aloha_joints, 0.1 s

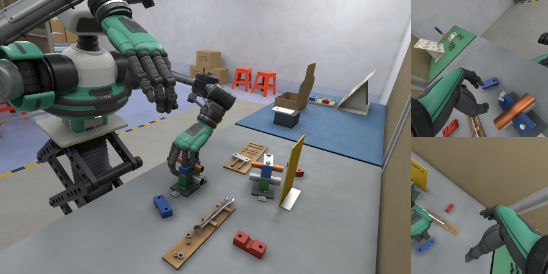R joints 113 46 -64 100 -107 99 -132, 556 -175 359, 0 0 -100, 100 0 0, 96, tips 15 -12 123, 21 106 124, 4 106 125, -13 107 122, -28 104 102. L joints 89 26 -73 82 106 -75 -50, 519 -17 117, -3 -1 -100, 20 98 -2, 46, tips 15 -16 124, 24 -77 125, 7 -77 125, -10 -40 66, -21 -39 60. Torso joints 173. Base. Camera 889 -473 483, -51 76 -42, 81 58 6
[1.547, 0.461, -1.268, 1.432, 1.846, -1.306, -0.873, 0.48, 0.015, -0.016, 0.124, 0.024, -0.077, 0.125, 0.007, -0.077, 0.125, -0.010, -0.040, 0.066, -0.021, -0.039, 0.060, 1.977, 0.804, -1.119, 1.739, -1.861, 1.729, -2.302, 1.00, 0.015, -0.012, 0.123, 0.021, 0.106, 0.124, 0.004, 0.106, 0.125, -0.013, 0.107, 0.122, -0.028, 0.104, 0.102, 0.173, 0.000, 0.000, 0.000]

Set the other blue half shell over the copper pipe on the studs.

[1.554, 0.266, -1.305, 1.252, 1.840, -1.333, -1.018, 0.48, 0.015, -0.016, 0.124, 0.024, -0.077, 0.125, 0.007, -0.077, 0.125, -0.010, -0.040, 0.066, -0.021, -0.039, 0.059, 1.980, 0.804, -1.117, 1.739, -1.859, 1.731, -2.301, 1.00, 0.015, -0.012, 0.123, 0.021, 0.106, 0.124, 0.004, 0.106, 0.125, -0.013, 0.107, 0.122, -0.028, 0.104, 0.102, 0.172, 0.000, 0.000, 0.000]
